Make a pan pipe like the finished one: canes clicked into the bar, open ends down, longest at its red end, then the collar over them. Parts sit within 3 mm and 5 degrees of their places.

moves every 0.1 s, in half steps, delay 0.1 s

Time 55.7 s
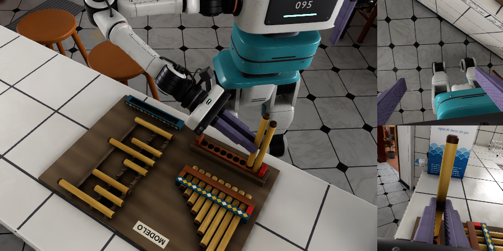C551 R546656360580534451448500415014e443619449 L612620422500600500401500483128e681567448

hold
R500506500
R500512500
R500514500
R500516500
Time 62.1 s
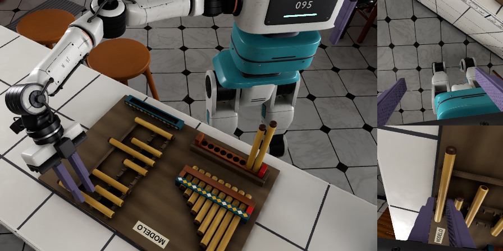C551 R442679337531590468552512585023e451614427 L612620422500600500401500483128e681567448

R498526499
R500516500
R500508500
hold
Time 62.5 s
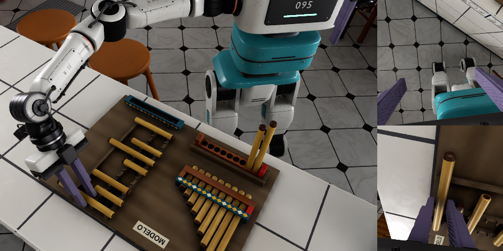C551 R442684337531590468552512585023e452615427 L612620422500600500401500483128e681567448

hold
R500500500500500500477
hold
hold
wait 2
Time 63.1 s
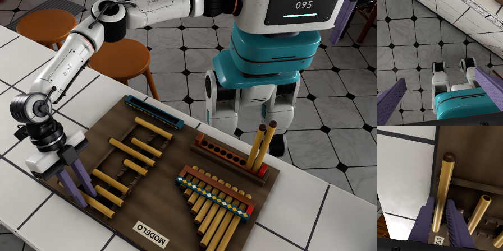C551 R442684337531590468552512585015e452615427 L612620422500600500401500483128e681567448

hold
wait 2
R500488500
R502474501
R506460502504504498500
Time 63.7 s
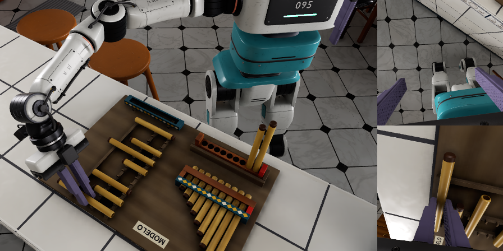C551 R442682337530590468552512585014e451614427 L612620422500600500401500483128e681567448

R511450502509510494500
R523446506522524486500
R541448511535540478500e527470465
R559448516548556470500
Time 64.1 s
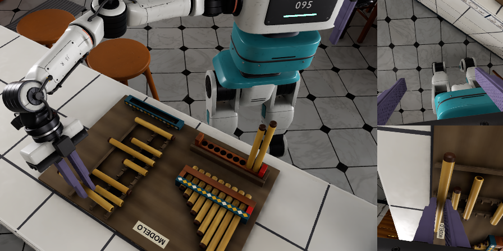C551 R446671338534591474563498577014e454609423 L612620422500600500401500483128e681567448

R575444522558568462500
R594450528564576457500
R609458531565578455500
R620466534564578457500
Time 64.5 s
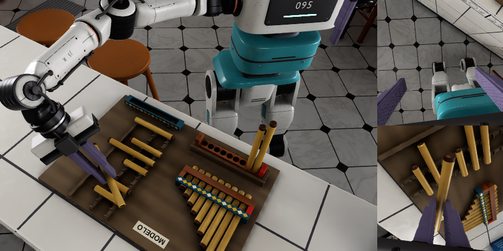C551 R464660343551585491584452526014e458606419 L612620422500600500401500483128e681567448

R626472536564576457500
R632480537562578455500
R635488537563580454500e453522579
R635492537566580453500e457534580
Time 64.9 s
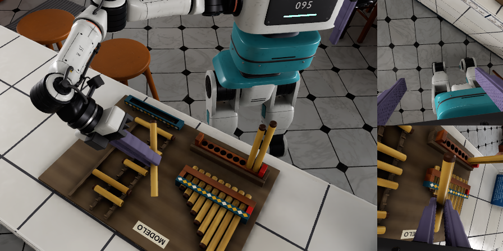C551 R491655350572569491558433454014e448610434 L612620422500600500401500483128e681567448

R632496537566580453500e464544580
R622500535565580455500
R611502530562578455500
R597504525557570459500
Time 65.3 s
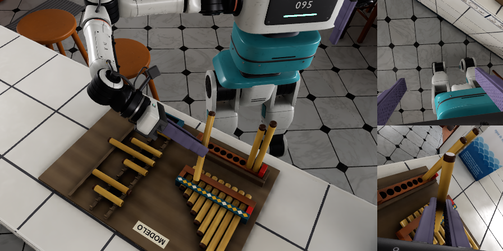C551 R519655358582551473495459409014e442618450 L612620422500600500401500483128e681567448

R582506522548560465500
R568506518535546473500
R556504514524532483500
R541504511514516490500
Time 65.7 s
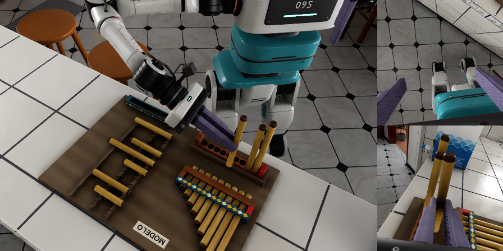C551 R536656362578543455452495412014e442620454 L612620422500600500401500483128e681567448

R529504510
R517504507
R508502503
hold
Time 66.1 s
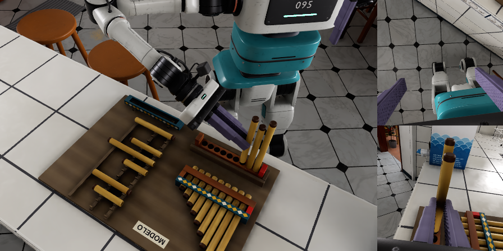C551 R541657363577543453448500414014e442620453 L612620422500600500401500483128e681567448

hold
R498504499
R498510499
R501514498
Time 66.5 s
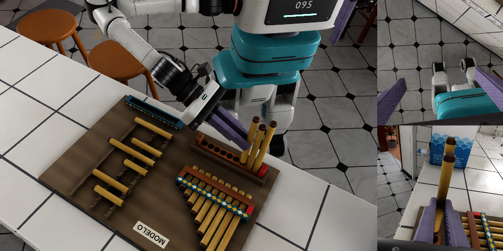C551 R541658363577543454449500414014e442620453 L612620422500600500401500483128e681567448

R501516498
R500522500
R497534501500502500500
R499536497
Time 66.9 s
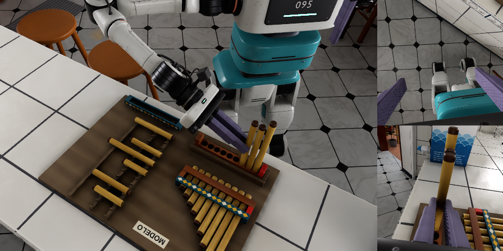C551 R541663363577543453448500415014e442620452 L612620422500600500401500483128e681567448

R500534500
R500530500
R500526500
R499528502
